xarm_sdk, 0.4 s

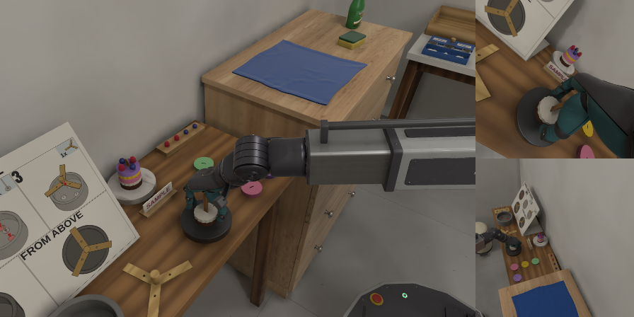R 726 135 850, -3 -1 -100, 97 -23 -2, 67, tips 15 6 122, 24 88 123, 6 88 123, -8 30 74, -18 32 66. Base. Camera 486 648 1495, 23 -72 -65, -94 -33 3
arm.set_servo_cartesian([726.4, 135.0, 849.9, -178.8, 1.1, 76.9])
arm.set_gripper_position(612)
arm.move_thumb(15.0, 6.2, 121.7)
arm.move_index(23.8, 88.5, 123.0)
arm.move_middle(6.2, 88.0, 122.8)
arm.move_ring(-8.4, 30.2, 74.1)
arm.move_little(-18.1, 31.9, 66.1)
base.move(0.0, 0.0, 0.0)

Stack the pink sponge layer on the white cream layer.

arm.set_servo_cartesian([726.0, 134.9, 855.8, -178.8, 1.1, 76.9])
arm.move_thumb(15.1, 6.6, 121.8)
arm.move_index(23.7, 88.7, 123.1)
arm.move_middle(6.1, 88.2, 122.8)
arm.move_ring(-8.8, 31.1, 77.8)
arm.move_little(-18.1, 32.5, 71.1)
base.move(0.0, 0.2, 0.0)
